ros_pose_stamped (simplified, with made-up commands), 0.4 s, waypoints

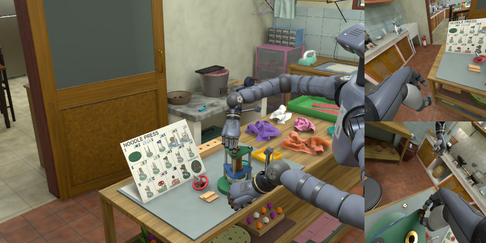R 513 -99 226, 0 0 -100, -2 100 0, 9, tips 14 30 124, 15 64 125, 6 44 74, -10 40 66, -21 39 60. L 441 300 235, 7 -42 -91, -99 -17 0, 15, tips 15 -26 124, 15 -68 125, 7 -43 74, -10 -40 66, -22 -39 59. Base. Camera 317 1412 978, 25 -89 -37, -97 -26 -3
right_pose: {position: {x: 0.5131, y: -0.0988, z: 0.2257}, orientation: {x: -0.012, y: 1.000, z: -0.002, w: 0.000}}
right_gripper: {position: 0.0088}
right_thumb: {thumb_x: 0.0136, thumb_y: 0.0300, thumb_z: 0.1242}
right_index: {index_x: 0.0155, index_y: 0.0639, index_z: 0.1254}
right_middle: {middle_x: 0.0064, middle_y: 0.0436, middle_z: 0.0745}
right_ring: {ring_x: -0.0097, ring_y: 0.0399, ring_z: 0.0663}
right_little: {little_x: -0.0210, little_y: 0.0387, little_z: 0.0595}
left_pose: {position: {x: 0.4408, y: 0.2995, z: 0.2349}, orientation: {x: 0.747, y: -0.628, z: 0.165, w: 0.139}}
left_gripper: {position: 0.0151}
left_thumb: {thumb_x: 0.0150, thumb_y: -0.0256, thumb_z: 0.1241}
left_index: {index_x: 0.0152, index_y: -0.0680, index_z: 0.1255}
left_middle: {middle_x: 0.0067, middle_y: -0.0435, middle_z: 0.0737}
left_ring: {ring_x: -0.0096, ring_y: -0.0399, ring_z: 0.0661}
left_little: {little_x: -0.0216, little_y: -0.0391, little_z: 0.0592}
base: {forward: 0.0000, left: 0.0000, turn_left: 0.000}

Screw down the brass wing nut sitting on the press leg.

right_pose: {position: {x: 0.5126, y: -0.0969, z: 0.2257}, orientation: {x: 0.302, y: 0.953, z: -0.001, w: 0.000}}
right_gripper: {position: 0.0078}
right_thumb: {thumb_x: 0.0152, thumb_y: 0.0304, thumb_z: 0.1243}
right_index: {index_x: 0.0153, index_y: 0.0628, index_z: 0.1259}
right_middle: {middle_x: 0.0060, middle_y: 0.0437, middle_z: 0.0738}
right_ring: {ring_x: -0.0098, ring_y: 0.0408, ring_z: 0.0656}
right_little: {little_x: -0.0207, little_y: 0.0386, little_z: 0.0595}
left_pose: {position: {x: 0.4415, y: 0.3006, z: 0.2342}, orientation: {x: 0.745, y: -0.631, z: 0.164, w: 0.141}}
left_gripper: {position: 0.0153}
left_thumb: {thumb_x: 0.0153, thumb_y: -0.0260, thumb_z: 0.1239}
left_index: {index_x: 0.0153, index_y: -0.0675, index_z: 0.1253}
left_middle: {middle_x: 0.0066, middle_y: -0.0435, middle_z: 0.0739}
left_ring: {ring_x: -0.0097, ring_y: -0.0399, ring_z: 0.0661}
left_little: {little_x: -0.0214, little_y: -0.0391, little_z: 0.0593}
base: {forward: -0.0001, left: 0.0000, turn_left: 0.000}
